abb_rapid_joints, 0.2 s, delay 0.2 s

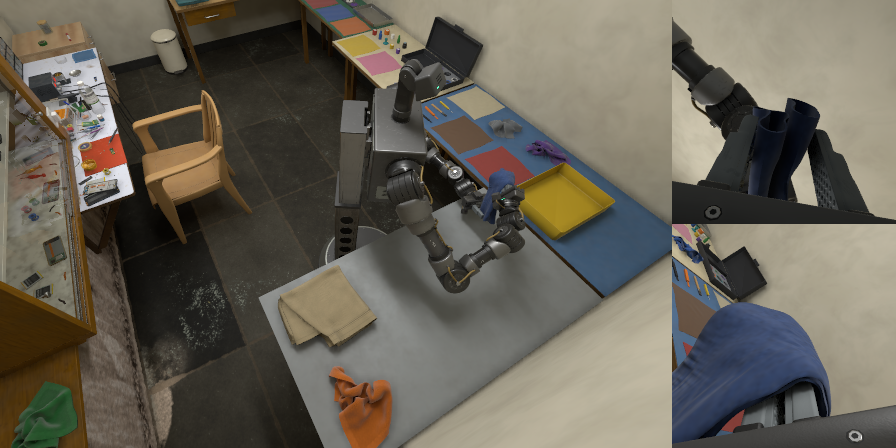R joints 34 29 -24 110 -51 17 168, 507 -53 1076, 11 99 7, 38 -10 92, 4. L joints 25 14 -54 87 -15 25 29, 484 -108 912, 24 -93 27, 97 24 0, 41. Torso joints 732. Base. Camera -115 -977 2038, -3 56 -83, 100 7 1
T_ROB_R: MoveAbsJ [34.1,29.3,-23.5,109.5,-51.3,17.4,168.3], vmax, fine, tool0;
T_ROB_R: g_MoveTo 4.0;
T_ROB_L: MoveAbsJ [24.9,13.8,-54.3,86.9,-15.3,24.6,28.5], vmax, fine, tool0;
T_ROB_L: g_MoveTo 40.9;
Set_torso [732.2];
Set_base [0.0,0.0,0.0];

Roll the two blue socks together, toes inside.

T_ROB_R: g_MoveTo 3.9;
T_ROB_L: g_MoveTo 28.9;
